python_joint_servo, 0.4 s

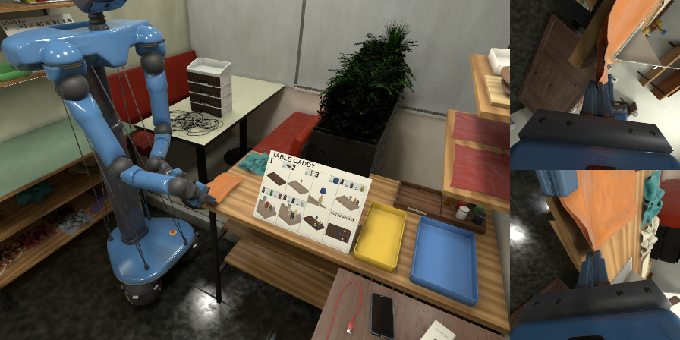R joints 0 22 79 44 -89 13, 600 -62 49, 15 70 -70, 9 70 71, 2. L joints -54 -2 96 -61 -59 6, 490 -66 48, 93 -1 -37, 33 44 83, 2. Torso joints 721. Base. Camera 1254 -887 915, -39 73 -56, 87 48 2
right.servo_j([0.003, 0.379, 1.382, 0.769, -1.560, 0.222])
right.gripper.move(0.002)
left.servo_j([-0.944, -0.030, 1.682, -1.066, -1.024, 0.109])
left.gripper.move(0.002)
torso.move(0.721)
base.move(0.000, 0.000, 0.000)

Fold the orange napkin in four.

right.servo_j([-0.070, 0.396, 1.472, 0.630, -1.617, 0.299])
right.gripper.move(0.000)
left.servo_j([-0.936, -0.063, 1.741, -1.098, -1.018, 0.370])
left.gripper.move(0.000)
